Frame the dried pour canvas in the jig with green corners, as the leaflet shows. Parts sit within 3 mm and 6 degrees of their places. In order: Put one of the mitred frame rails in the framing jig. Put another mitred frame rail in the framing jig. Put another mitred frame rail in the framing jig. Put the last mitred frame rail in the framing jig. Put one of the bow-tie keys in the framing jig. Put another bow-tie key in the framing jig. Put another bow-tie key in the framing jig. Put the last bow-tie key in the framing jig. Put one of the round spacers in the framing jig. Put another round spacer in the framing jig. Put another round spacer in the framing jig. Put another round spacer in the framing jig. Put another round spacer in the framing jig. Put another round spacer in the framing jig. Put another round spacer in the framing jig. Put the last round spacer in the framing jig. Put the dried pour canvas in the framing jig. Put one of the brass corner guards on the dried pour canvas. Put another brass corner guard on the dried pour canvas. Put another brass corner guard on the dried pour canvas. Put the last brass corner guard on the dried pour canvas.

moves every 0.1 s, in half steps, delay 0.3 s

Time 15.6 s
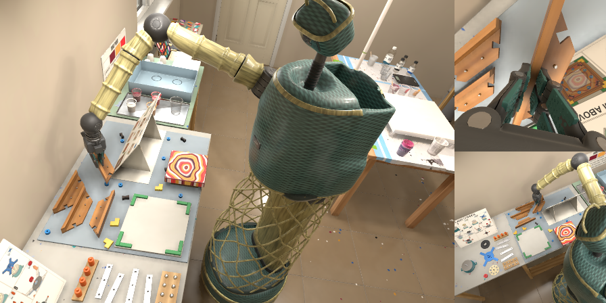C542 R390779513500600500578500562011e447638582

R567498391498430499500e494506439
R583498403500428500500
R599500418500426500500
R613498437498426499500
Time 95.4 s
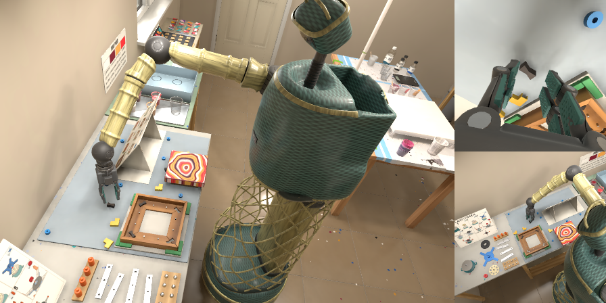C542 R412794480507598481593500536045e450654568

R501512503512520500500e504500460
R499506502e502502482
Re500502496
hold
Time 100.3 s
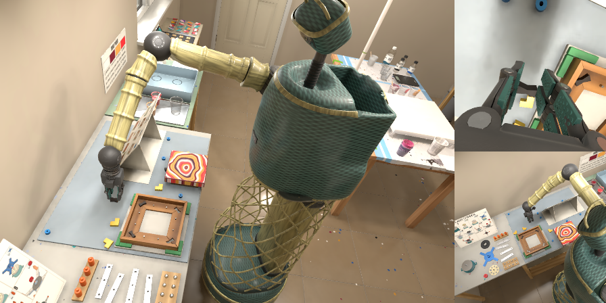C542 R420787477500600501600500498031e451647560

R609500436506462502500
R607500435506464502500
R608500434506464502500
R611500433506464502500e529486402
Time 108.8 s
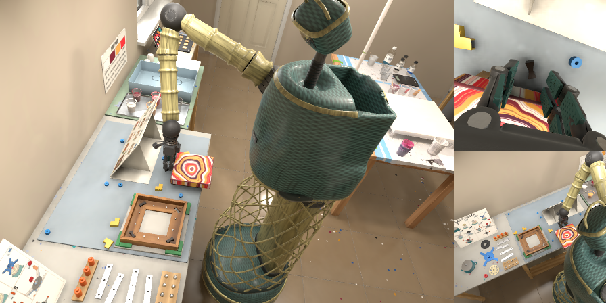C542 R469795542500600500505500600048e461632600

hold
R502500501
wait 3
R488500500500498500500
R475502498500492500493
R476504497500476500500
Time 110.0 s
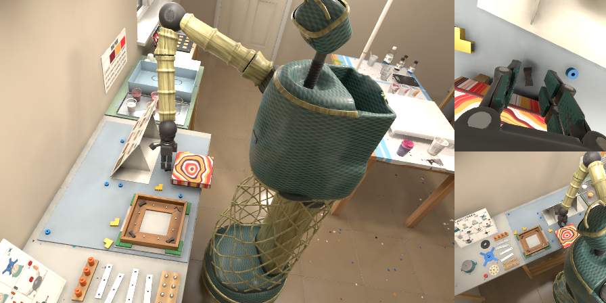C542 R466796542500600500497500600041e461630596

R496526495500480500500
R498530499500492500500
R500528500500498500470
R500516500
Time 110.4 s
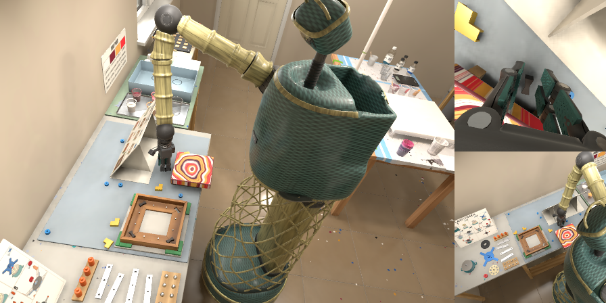C542 R463799540501600500463500593030e458628583

hold
hold
hold
hold
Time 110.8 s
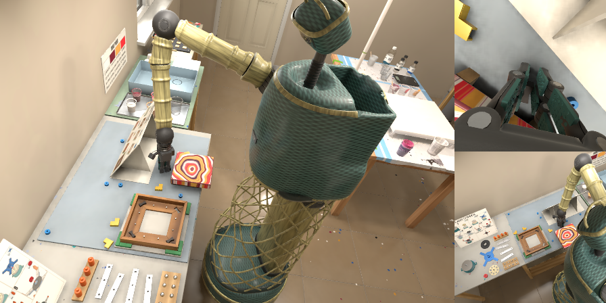C542 R463804540501600500460500591015e456633582

R495494497500492500500
R490490494501480503500e501484472
R485492490502466501500e500480448
R481498488500458500500e499480426
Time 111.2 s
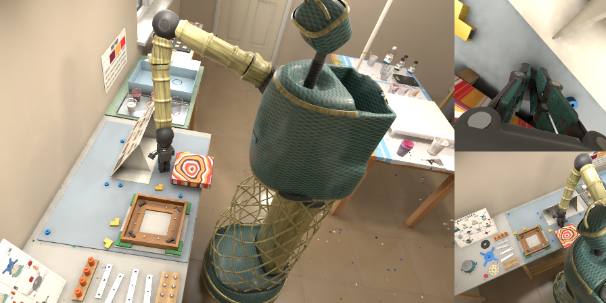C542 R463804540501600500459500591012e456633582

R485504490500470500500e498490440
R492508495500486500500e497502472
R498506499500494500500e497506493
R500502500
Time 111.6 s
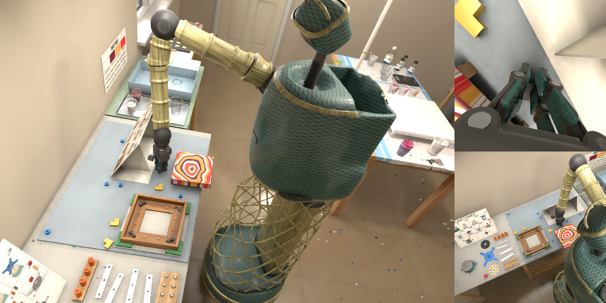C542 R459803537500600500437500578012e456629571

hold
hold
R500500500500500500516
hold
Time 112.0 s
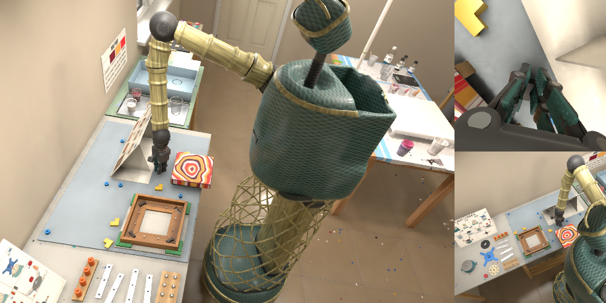C542 R459804537500600500434500575012e456629567

hold
R501500498
R501488498
R500466500
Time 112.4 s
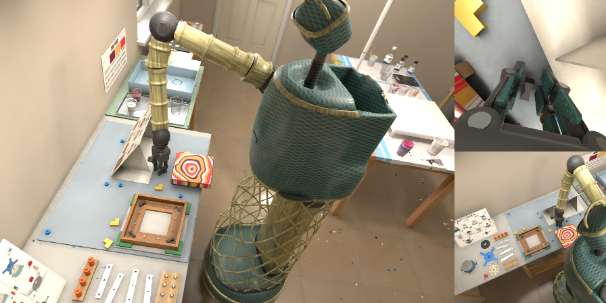C542 R458804537500600500434500575028e456629567

R500458500500506500500
R502468501500518500500
R501482506499534502504e506494554
R499492509499554502500e503514592
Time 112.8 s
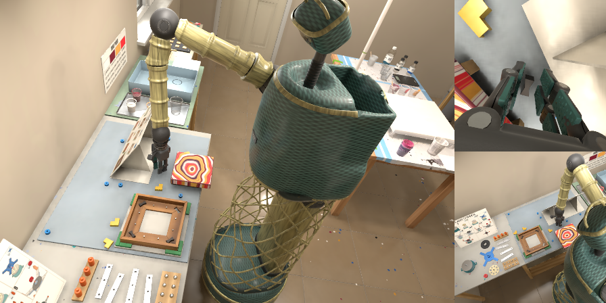C542 R458800537500600500434500576028e457626565

R500494512499568502507e504524602
R502494511499572502500e506526596
R502494508501572503503e508528585
R500494507501572503500
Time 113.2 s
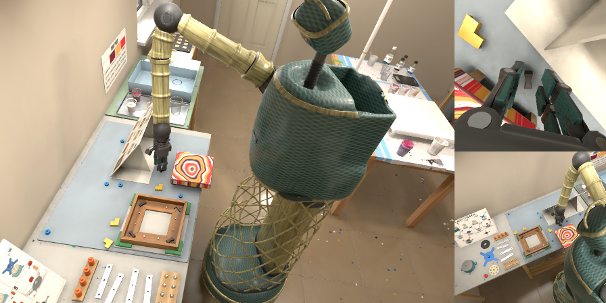C542 R458796539499600500462500593035e459623575

R499494509500572504503
R500496512501572503500
R500496512501570503503e511528557
R499494509501570503500e512528555
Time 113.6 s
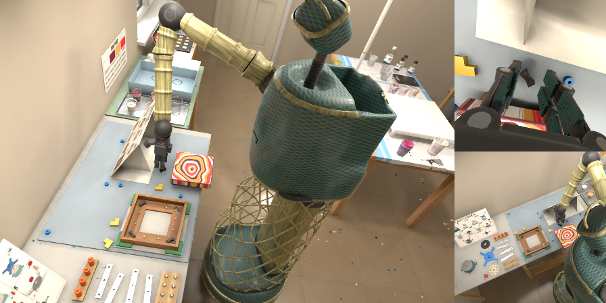C542 R458795541497600501517500599041e461629594

R502500508502558501500e509524539
R501510506502538501500
R500512500502520501500
R500506500
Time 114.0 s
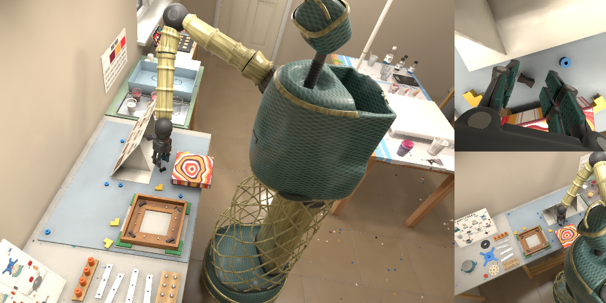C542 R458794543496600503561500579045e463635607

hold
hold
R501514498
R499526497500502500500
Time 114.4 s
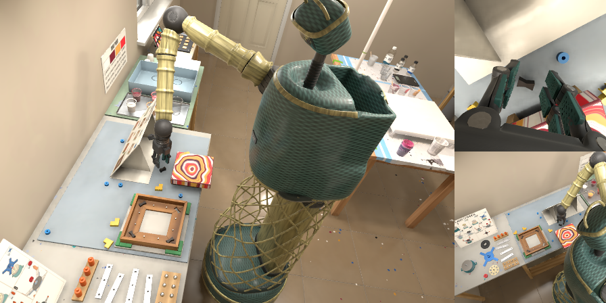C542 R458796544496600505575500567045e463638609

R498530496
R499524497
R503512499
hold
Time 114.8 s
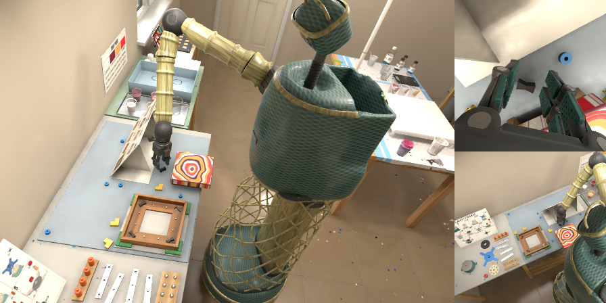C542 R458798544496600505575500566045e462640608

R500500500
R500500500499500502460
R500500500500500500460
R500500500500500500461
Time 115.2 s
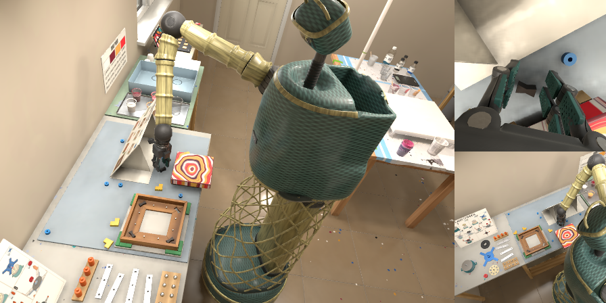C542 R458802544496600505575500566045e461643607

hold
hold
hold
R501474498
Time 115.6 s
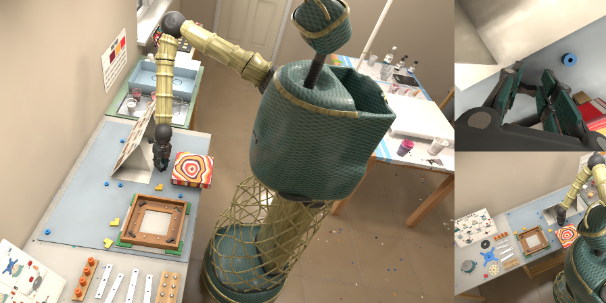C542 R458802544496600504575500566031e461643607

R501446498500498500500e516456512
R505428492500494500500e520442510
R511424479500486500500e517438492
R520442449503468502500e498448454
R530466419505450503500e480468416
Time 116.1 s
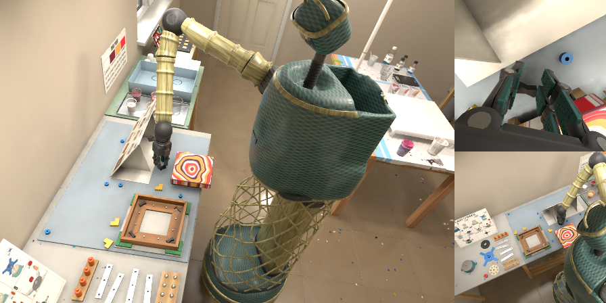C542 R458796544496600504575501567031e463639609

R538480396504436505500e472478387
R545486384503428507500e473482371
R549486382503424507500e479484368
R548486383502424508500
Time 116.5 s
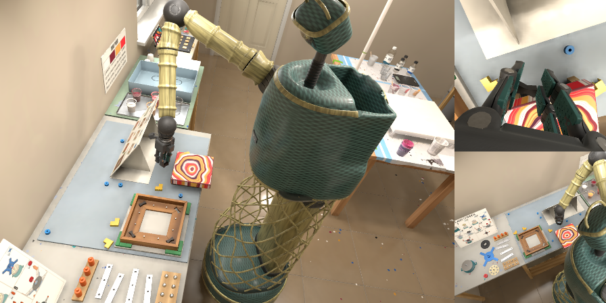C542 R462784533493600504557501582031e463628600

R545484384499424509500
R544486381498426506500e504480377
R544492386497428505500
R542500392496430507500
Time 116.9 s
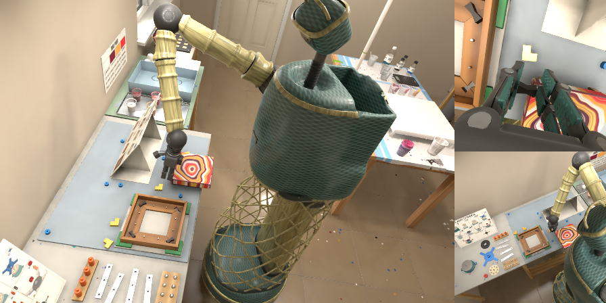C542 R472781507485599501504499600031e458624571

R534526417497446505500
R522552443496464502500e489554443
R509560470497480501500e479568477
R501552491e481558493
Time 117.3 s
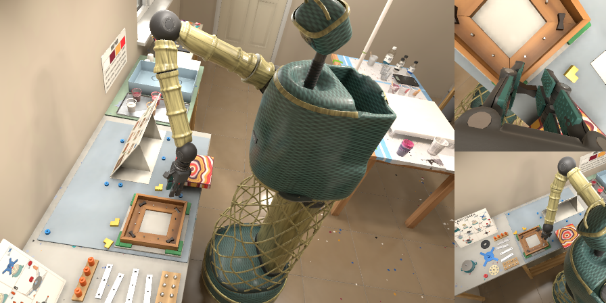C542 R482779482482598491450499587031e460620544

R500528500
R500508500
hold
hold
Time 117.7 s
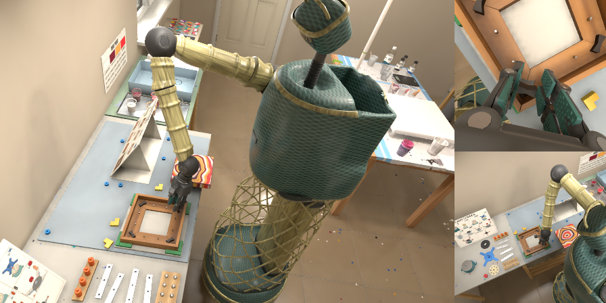C542 R485790474483598487435499576031e457632534

R499500502
hold
hold
R499498502
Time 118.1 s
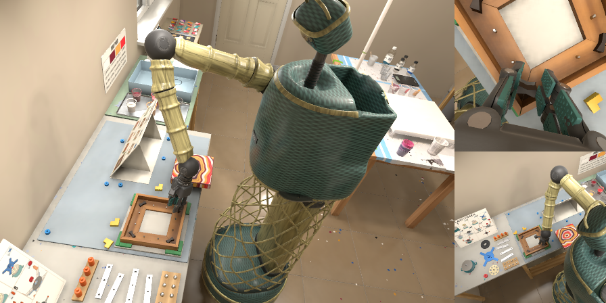C542 R485792473483598487436499576031e457633534

hold
hold
hold
hold
